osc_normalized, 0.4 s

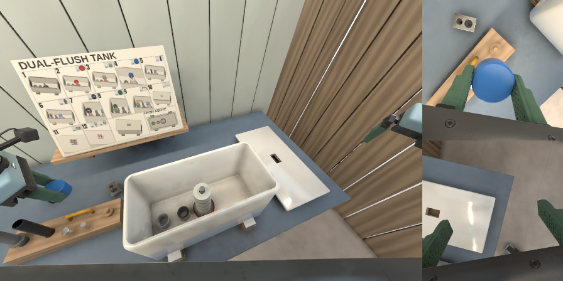R 408 -472 331, 24 -24 -94, -70 -71 0, 110. L 352 389 257, 16 -14 -98, -65 -76 0, 47. Base. Head -1 47. Camera 183 -1 615, 68 -1 -73, -2 -100 0

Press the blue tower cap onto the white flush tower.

[0.000, 0.000, 0.000, 0.000, 0.000, 0.000, -1.00, 0.222, -0.496, 0.184, 0.005, 0.006, -0.145, 0.33, 0.000, 0.000, 0.000, 0.000, 0.000]
